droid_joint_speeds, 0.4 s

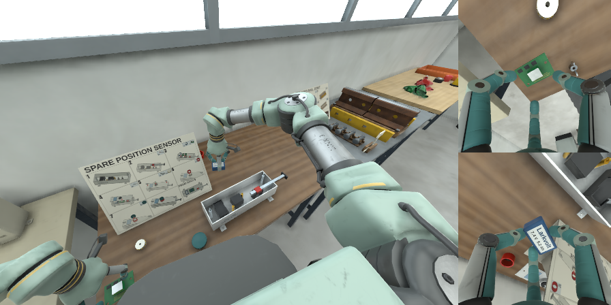R joints 93 23 -113 74 -105 82 97, 586 -151 129, 0 0 -100, -33 95 0, 38, tips 0 -24 146, 29 18 147, -21 9 144. L joints 73 68 -107 141 -147 89 -28, 279 290 74, 0 0 -100, 17 -99 0, 68, tips 0 42 147, 36 -21 146, -36 -21 146. Torso joints 480. Base. Head -20 43. Camera 104 -27 670, 68 -25 -69, -34 -94 0

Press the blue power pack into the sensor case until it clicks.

[0.15, 0.07, -0.14, 0.76, -0.11, -0.15, -1.04, 0.83, 0.000, 0.000, 0.000, 0.003, -0.003, 0.000, 0.003, 0.002, -0.002, 0.00, 0.00, 0.00, 0.00, 0.00, 0.00, 0.00, 0.52, 0.000, 0.000, 0.000, 0.000, 0.000, 0.000, 0.000, 0.000, 0.000, 0.001, 0.000, 0.000, 0.000, 0.00, 0.00]
